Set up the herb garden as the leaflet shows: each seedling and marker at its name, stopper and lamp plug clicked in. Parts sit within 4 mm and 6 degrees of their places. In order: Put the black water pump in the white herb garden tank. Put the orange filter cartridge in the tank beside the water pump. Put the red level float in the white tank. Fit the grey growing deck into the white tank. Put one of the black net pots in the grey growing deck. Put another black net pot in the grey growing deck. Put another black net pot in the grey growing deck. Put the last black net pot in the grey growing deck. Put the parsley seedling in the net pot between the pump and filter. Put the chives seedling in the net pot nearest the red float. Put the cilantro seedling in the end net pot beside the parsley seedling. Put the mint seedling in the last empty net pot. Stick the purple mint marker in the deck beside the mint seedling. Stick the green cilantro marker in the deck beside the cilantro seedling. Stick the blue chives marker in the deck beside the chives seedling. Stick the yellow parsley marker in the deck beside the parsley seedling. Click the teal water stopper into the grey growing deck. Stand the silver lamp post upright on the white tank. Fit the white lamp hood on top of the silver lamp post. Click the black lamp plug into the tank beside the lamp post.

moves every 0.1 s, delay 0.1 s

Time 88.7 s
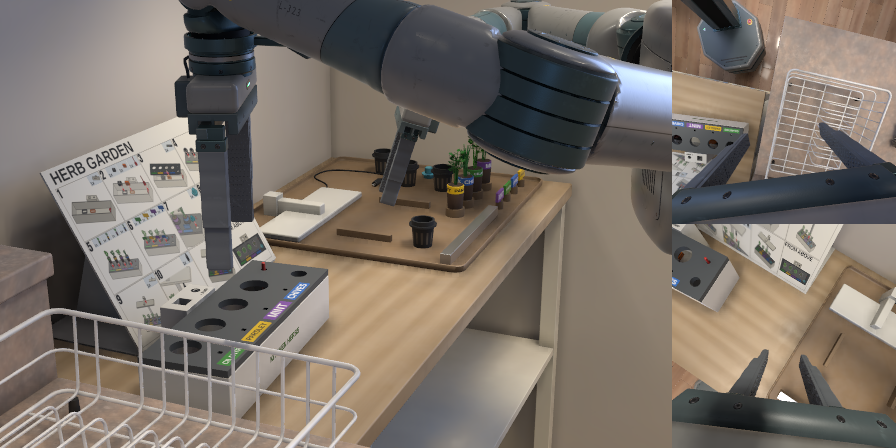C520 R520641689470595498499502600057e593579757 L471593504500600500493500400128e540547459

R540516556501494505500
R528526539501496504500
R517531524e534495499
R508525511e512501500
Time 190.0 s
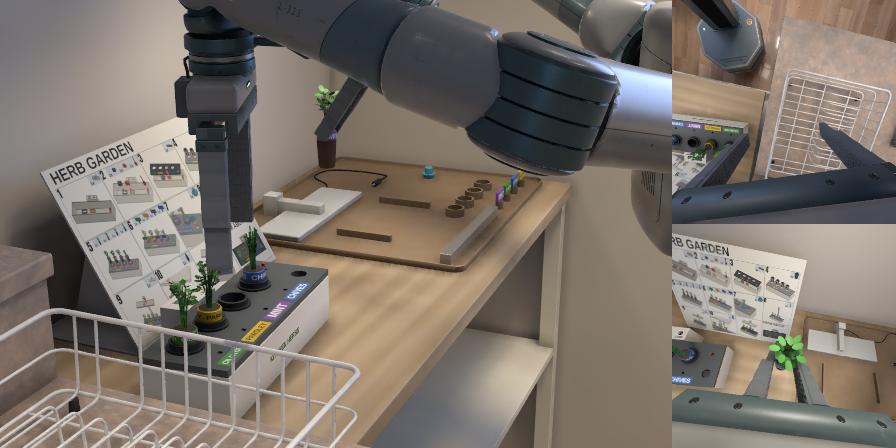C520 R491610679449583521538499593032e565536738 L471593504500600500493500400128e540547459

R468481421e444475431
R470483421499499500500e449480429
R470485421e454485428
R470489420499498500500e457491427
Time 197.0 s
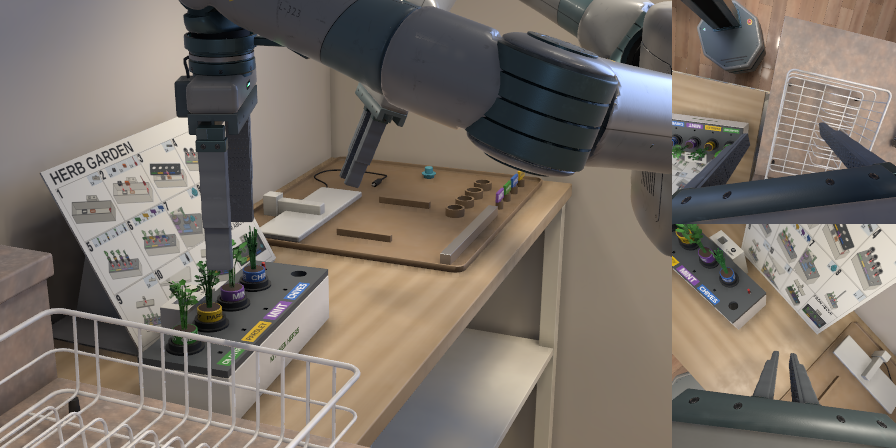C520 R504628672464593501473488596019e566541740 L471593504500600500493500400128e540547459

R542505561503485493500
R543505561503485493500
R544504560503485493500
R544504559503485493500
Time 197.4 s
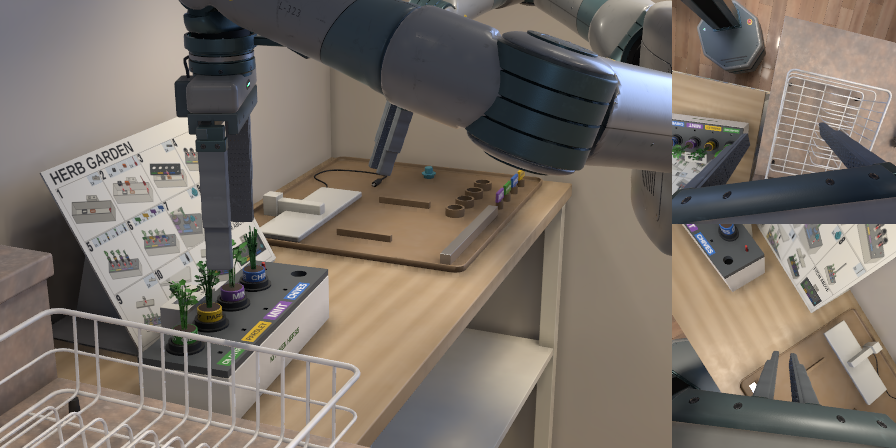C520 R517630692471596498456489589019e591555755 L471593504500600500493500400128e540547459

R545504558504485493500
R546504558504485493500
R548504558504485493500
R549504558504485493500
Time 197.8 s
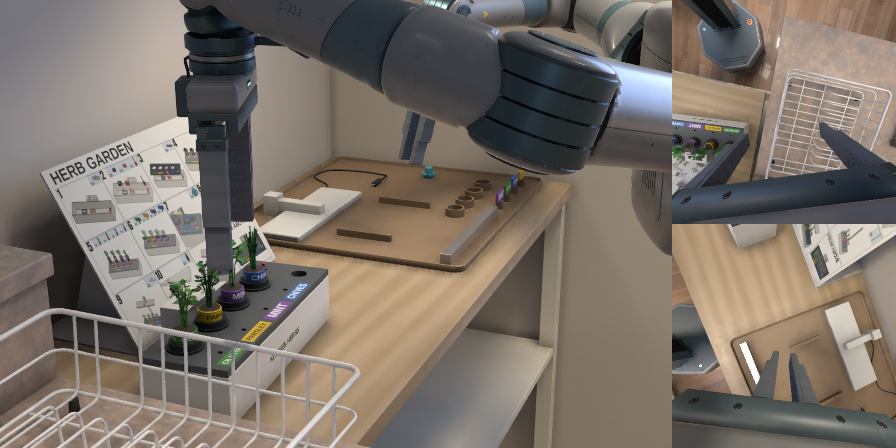C520 R532632711478598496440490580019e615570761 L471593504500600500493500400128e540547459

R550503556504485493500
R551503555504485493500
R551503555504485493500e546533491
R552504554503485493500
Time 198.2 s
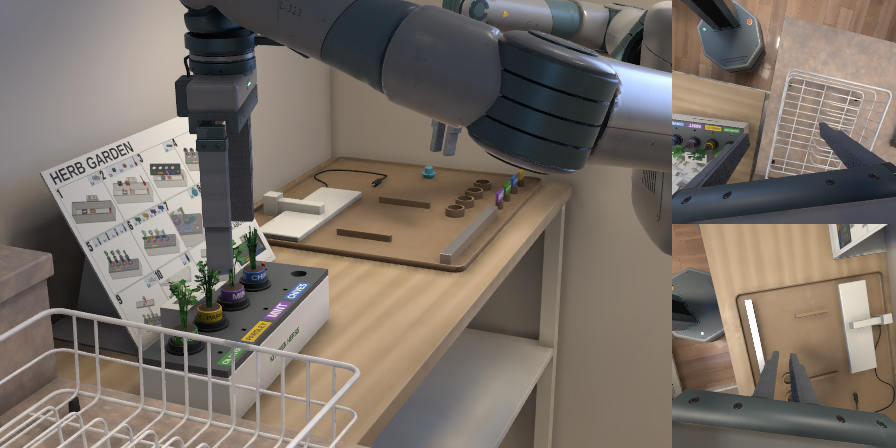C520 R546633728485599496428492569019e634583760 L471593504500600500493500400128e540547459

R552507554503485493500e541519488
R552510553504485493500e541503488
R550515552504486493500e541490489
R547521549504487493500e536489490
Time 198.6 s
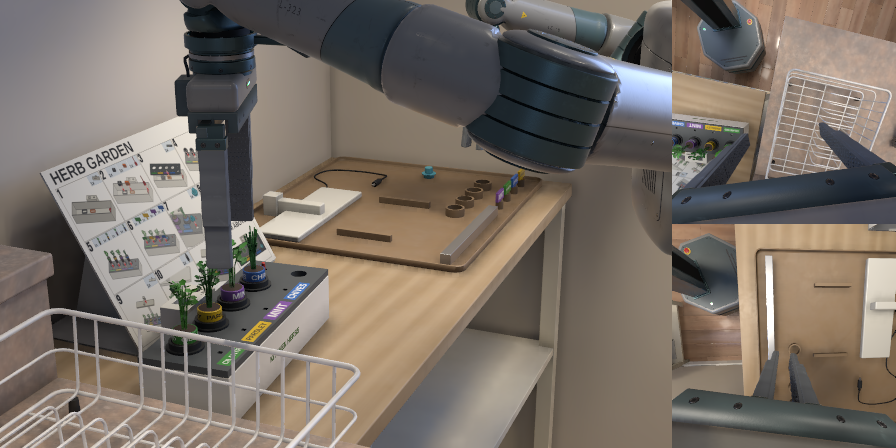C520 R563635745492600496417495555019e650592755 L471593504500600500493500400128e540547459

R540530542504489494500
R531537534503491495500
R520541522503494497500
R512540512e508503496
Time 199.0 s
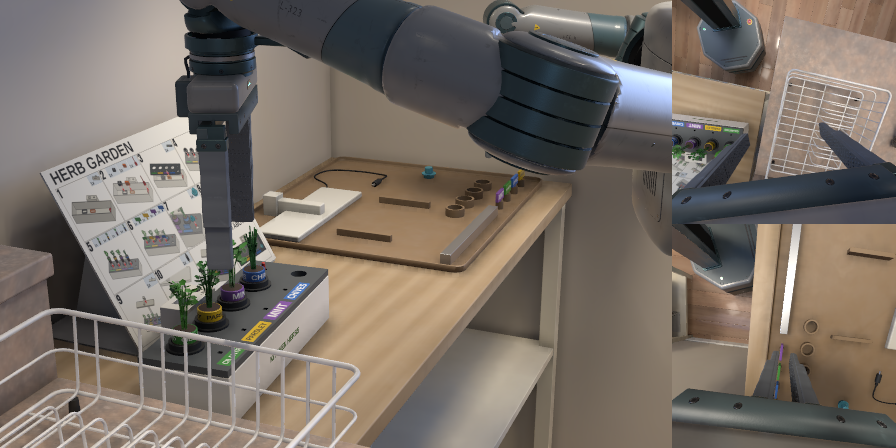C520 R576645760499600499410499543019e661589752 L471593504500600500493500400128e540547459

R506528505
hold
R501504500
R501500499
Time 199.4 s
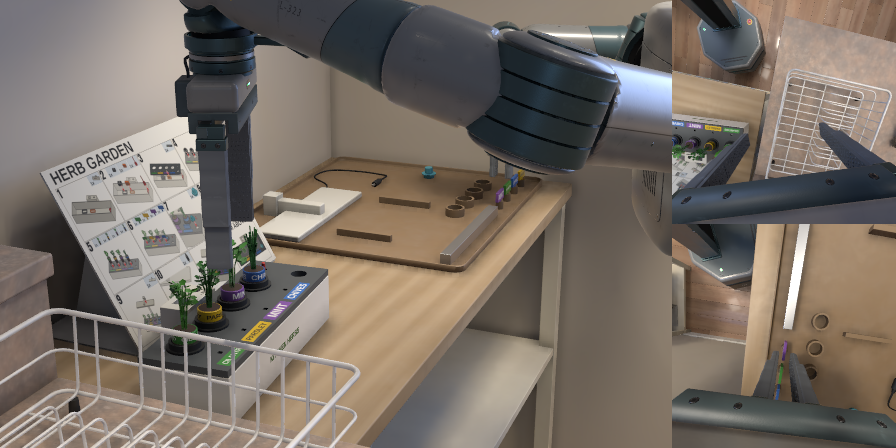C520 R579656763500600500409500541019e663590751 L471593504500600500493500400128e540547459

hold
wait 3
R501499498
hold
hold
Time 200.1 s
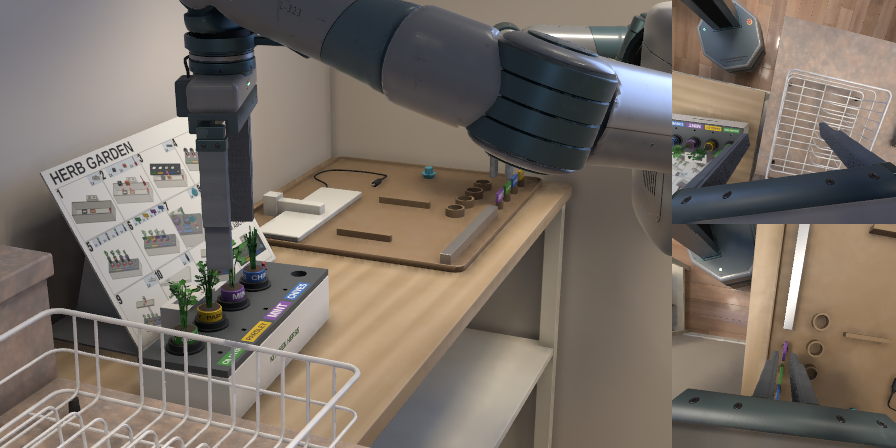C520 R579656763500600501409500541019e663590751 L471593504500600500493500400128e540547459

hold
R500507499
R499516499499500500500
R499523499
R500523499e496503501
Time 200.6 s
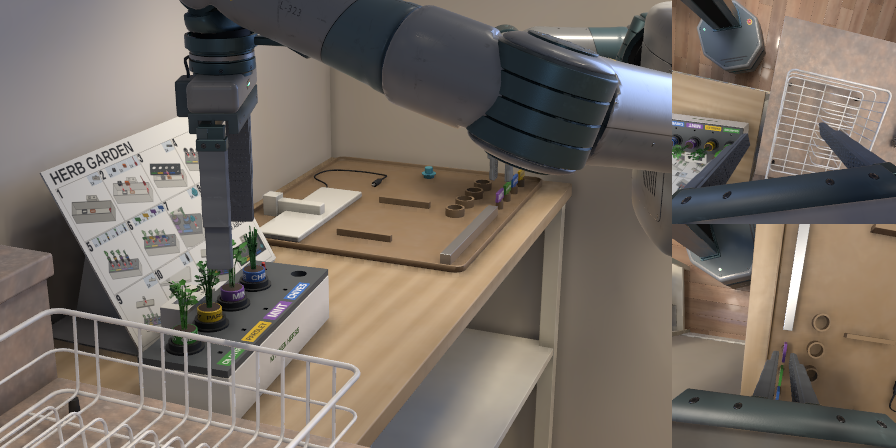C520 R579658763500600500409500541019e663590751 L471593504500600500493500400128e540547459

R500519499
R500514499
R501508499
hold
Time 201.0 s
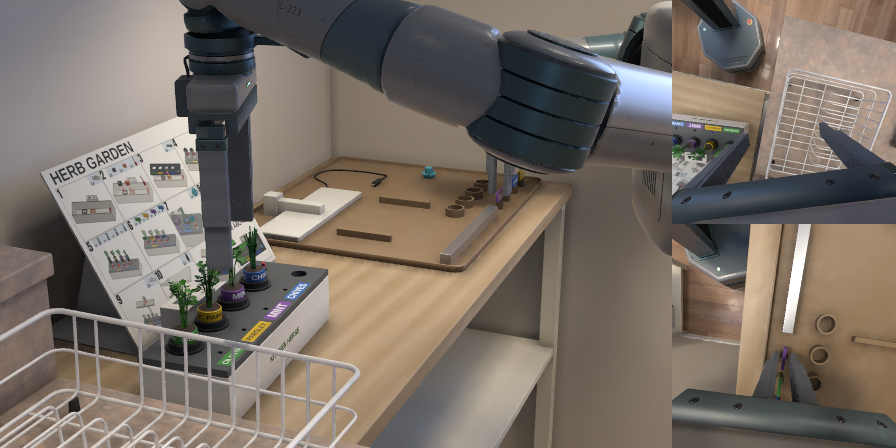C520 R579665763501600500409501541019e662591751 L471593504500600500493500400128e540547459

hold
hold
R501499499500500500480
hold
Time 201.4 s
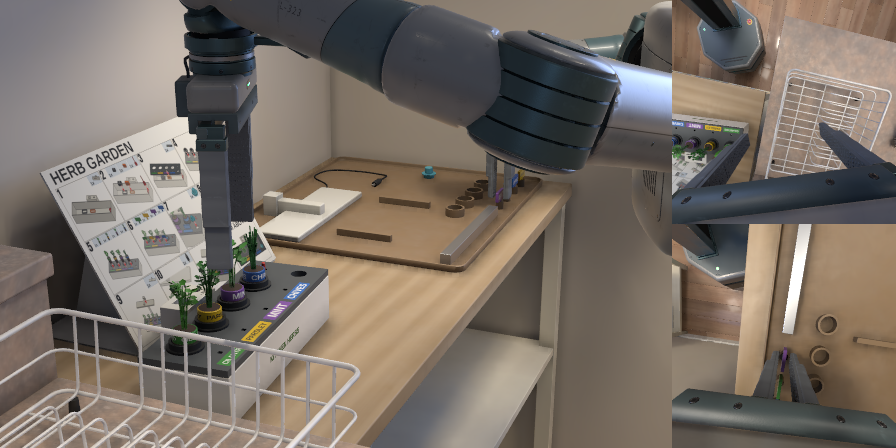C520 R579666762500600500409501541019e663591751 L471593504500600500493500400128e540547459

hold
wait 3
R501484499
R499469497e501500500
R494458489
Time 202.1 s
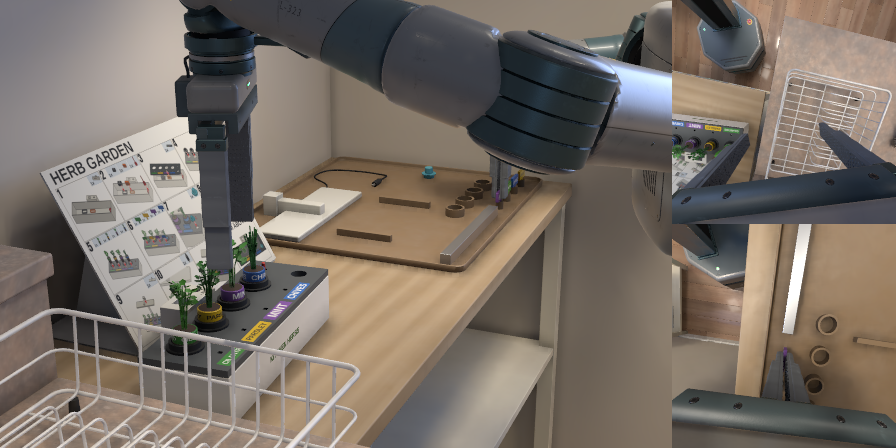C520 R579665762501600500409501541005e663591751 L471593504500600500493500400128e540547459

R486457478
R476463461500499500500
R467471448e464488515
R461479437e453487517
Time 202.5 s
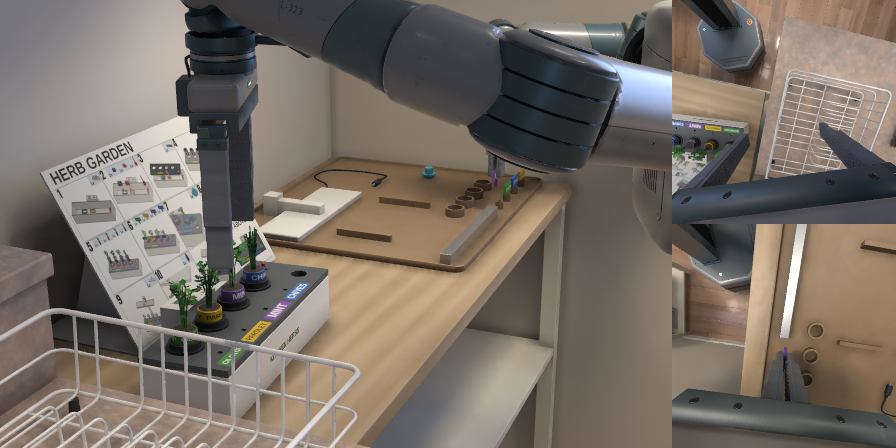C520 R575652757500600500409500541005e660589752 L471593504500600500493500400128e540547459

R457486431
R456489428499499500500
R455492427
R455492427
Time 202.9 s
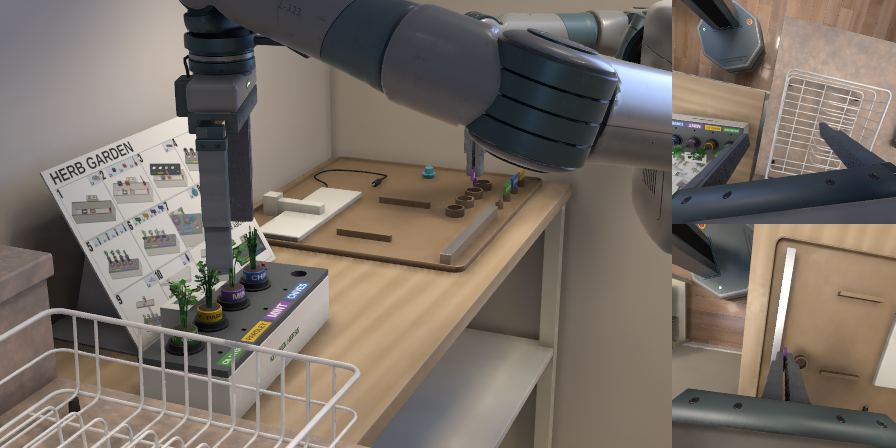C520 R563647738500600501408500540005e643583758 L471593504500600500493500400128e540547459

R455492426499499501500
R455492426499499501500
R455492426
R454492426499499501500e404468483
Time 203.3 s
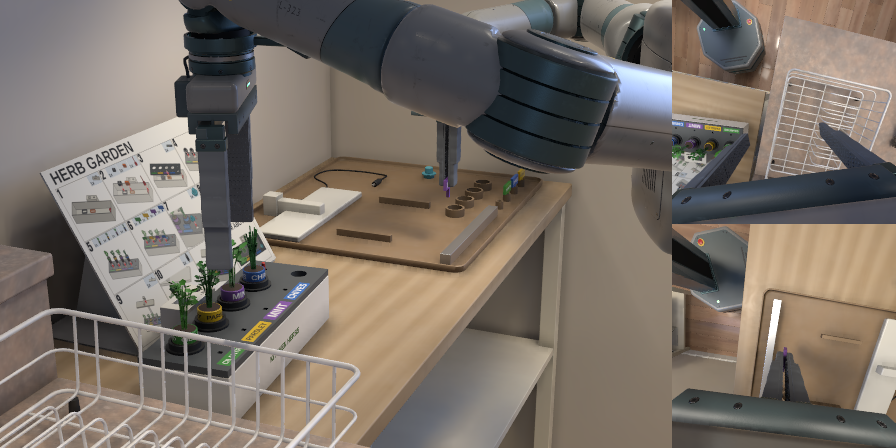C520 R546644712500600501408500539005e615572761 L471593504500600500493500400128e540547459

R454492426e403470474
R454492426499499500500e405470466
R454492426499499500500e409476460
R454492426e414479454
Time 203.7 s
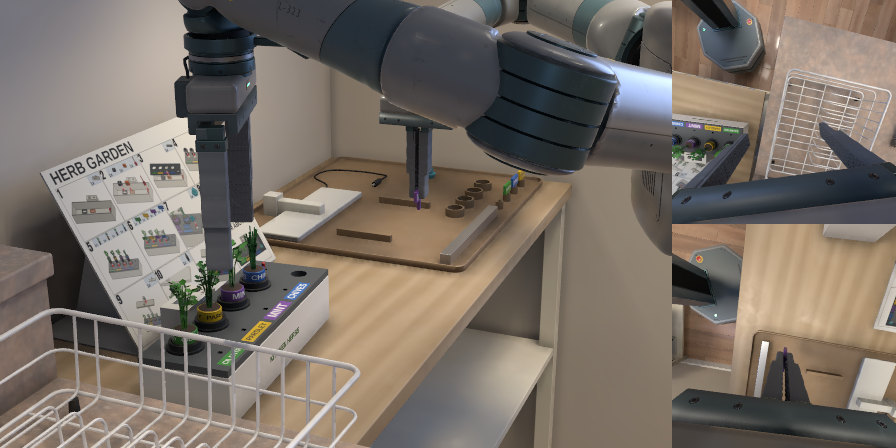C520 R531642688500600501408500538005e583562754 L471593504500600500493500400128e540547459

R454492426499499501500e420483449
R455492427e426483444
R454492427499499501500e431486439
R454492427499499501500e437490437
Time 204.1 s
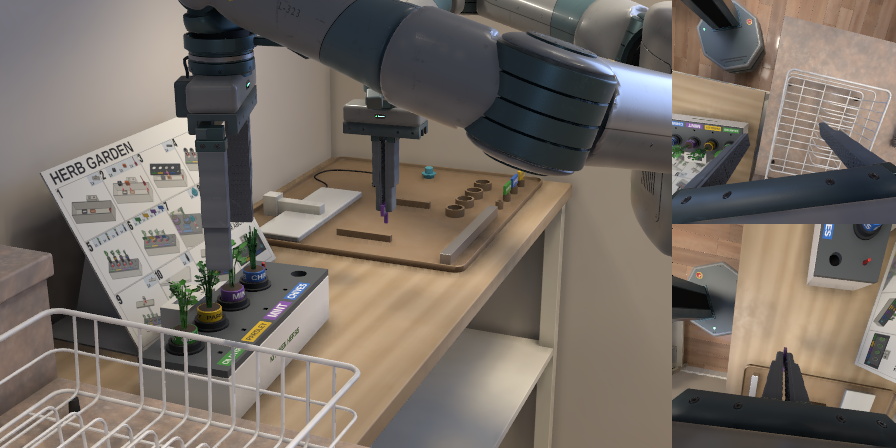C520 R516639664501600501407501537005e555556737 L471593504500600500493500400128e540547459

R454492427e442494434
R454492427499499501500e448496433
R454492428e453498430
R454492428499498501500e458499428
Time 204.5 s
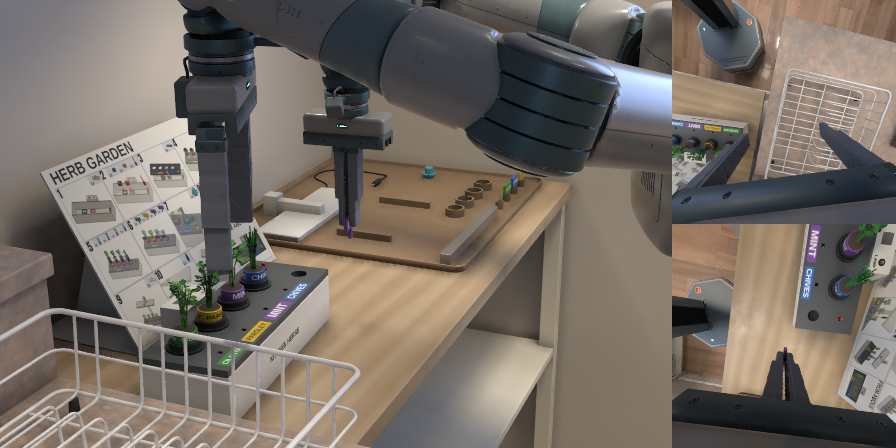C520 R500637640501600501407501536005e535552715 L471593504500600500493500400128e540547459

R454492428
R454493428
R455496430499499502500
R459505437
